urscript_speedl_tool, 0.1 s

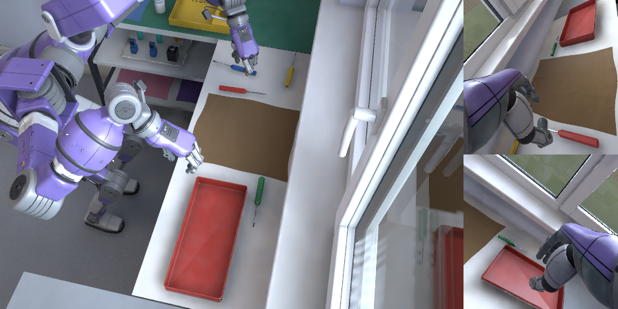R -112 949 609, 0 100 0, 97 0 -23, 34, tips 15 22 124, 21 71 126, 4 71 125, -12 72 122. L 38 1080 1025, 0 100 0, -46 0 89, 19, tips 17 -23 106, 17 -71 106, 6 -43 74, -10 -40 65. Camera 1970, 1 84 55, 100 -1 0

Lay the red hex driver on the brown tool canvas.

speedl(in_tool([0.000, 0.000, 0.000, 0.00, 0.00, 0.00]), a=5) # right
rq_move(175) # right
set_thumb([0.000, -0.014, 0.000]) # right
set_index([0.000, 0.000, 0.000]) # right
set_middle([0.000, 0.000, 0.000]) # right
set_ring([0.000, 0.000, 0.000]) # right
speedl(in_tool([0.001, 0.022, 0.123, 0.00, 0.00, 0.92]), a=5) # left
rq_move(206) # left
set_thumb([0.000, 0.000, 0.000]) # left
set_index([0.000, 0.000, 0.000]) # left
set_middle([0.000, 0.000, 0.000]) # left
set_ring([0.000, 0.000, 0.000]) # left
